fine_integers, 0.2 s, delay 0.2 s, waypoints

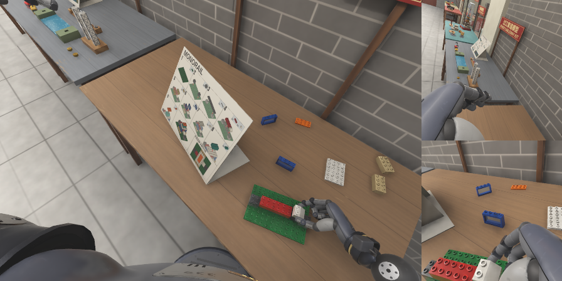R 336 -208 77, 13 71 -70, 99 -16 2, 16, tips 16 25 124, 15 66 125, 7 45 62, -10 43 56, -22 42 51. L 420 369 560, 73 -39 -56, -52 -85 -8, 96, tips 15 12 123, 21 -106 124, 4 -106 125, -13 -107 122, -28 -104 102. Base. Head 13 55. Camera 120 16 681, 55 12 -82, 22 -98 0
33626,-20797,7712,-19025,-16429,-8267,1551,1566,2495,12441,1486,6572,12524,659,4520,6240,-994,4314,5570,-2179,4195,5056,41992,36856,55988,25074,-7616,13734,9600,1501,1195,12310,2111,-10563,12424,400,-10617,12530,-1257,-10691,12154,-2815,-10436,10223,0,0,0,2205,9664

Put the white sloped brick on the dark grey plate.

33719,-21028,6723,-19149,-16316,-8312,0,1774,4763,11784,1861,4436,11787,657,4450,6305,-1033,4274,5569,-2140,4195,5051,42012,36810,56020,25076,-7619,13734,9600,1500,1195,12309,2111,-10563,12425,400,-10616,12531,-1257,-10691,12154,-2816,-10435,10223,0,-1,0,2205,9664
